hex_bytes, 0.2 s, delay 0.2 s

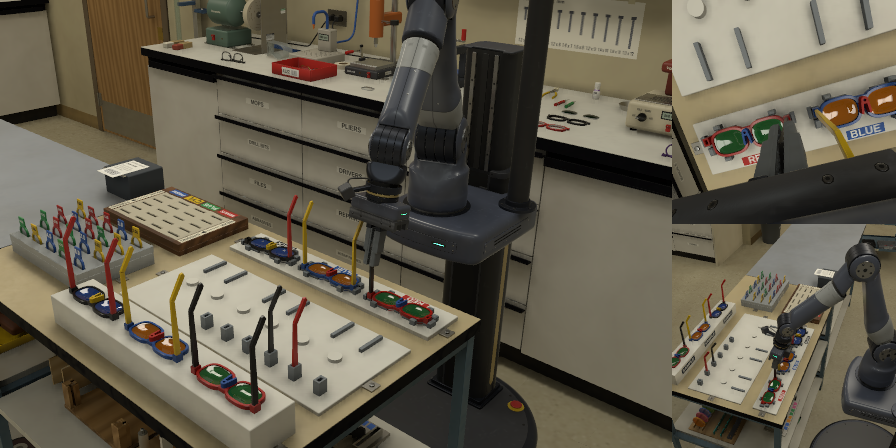R 74 637 1259, -14 98 -15, -74 0 67, 4. Base. Camera 730, 0 41 91, 100 -1 0

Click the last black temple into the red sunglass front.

8098037F5800800800C99800800800
